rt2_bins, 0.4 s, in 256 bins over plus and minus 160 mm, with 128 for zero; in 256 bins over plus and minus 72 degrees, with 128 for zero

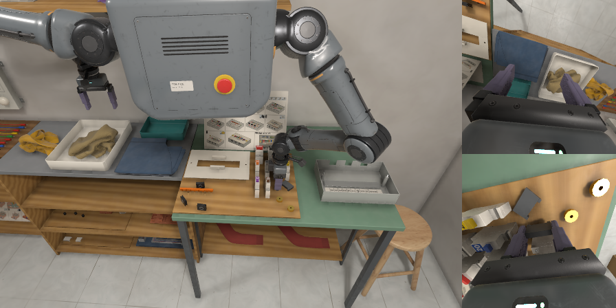R 177 -261 51, 0 0 -100, -100 9 0, 49. L 310 436 378, 0 0 -100, 0 100 0, 94. Base. Camera -668 -65 926, 77 0 -64, -2 -100 -3

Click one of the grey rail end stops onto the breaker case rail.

0 128 102 183 128 128 128 149 128 128 128 128 128 128 0 128 128 128
